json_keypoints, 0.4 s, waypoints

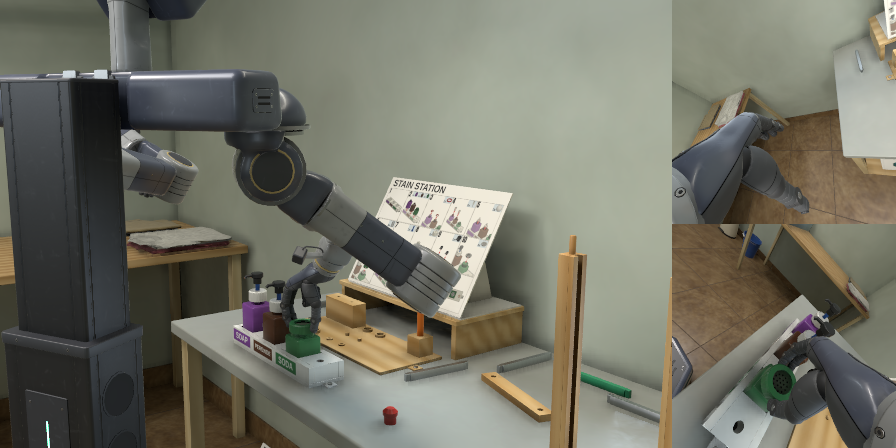R 429 -76 103, -1 0 -100, 32 95 -1, 48, tips 15 15 124, 24 78 125, 6 78 126, -10 41 57, -22 41 52. L 542 457 329, 0 0 -100, -100 0 0, 96, tips 15 12 123, 21 -106 124, 4 -106 125, -13 -107 122, -28 -104 102. Base. Camera -867 -786 564, 89 43 -17, 44 -90 0
{"right": {"points": [429.9, -75.4, 223.5, 418.2, -108.2, 103.7, 439.9, -43.6, 103.2], "thumb": [15.0, 15.0, 124.4], "index": [23.9, 78.4, 125.4], "middle": [5.6, 77.9, 125.5], "ring": [-10.2, 41.4, 56.7], "little": [-21.6, 41.2, 51.5]}, "left": {"points": [541.8, 457.7, 448.9, 484.0, 457.5, 328.8, 600.0, 457.5, 329.0], "thumb": [15.1, 12.0, 123.1], "index": [21.1, -105.7, 124.2], "middle": [4.0, -106.2, 125.3], "ring": [-12.5, -106.9, 121.5], "little": [-28.1, -104.4, 102.2]}, "base": [0.0, 0.0, 0.000]}

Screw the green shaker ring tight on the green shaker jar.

{"right": {"points": [430.5, -75.4, 221.7, 405.7, -87.1, 101.8, 454.1, -64.5, 101.5], "thumb": [17.0, 41.8, 118.5], "index": [22.9, 64.7, 123.4], "middle": [5.5, 64.3, 122.2], "ring": [-10.4, 41.4, 56.7], "little": [-21.5, 41.8, 50.8]}, "left": {"points": [542.4, 458.0, 448.6, 484.4, 457.8, 328.6, 600.4, 457.8, 328.7]}}
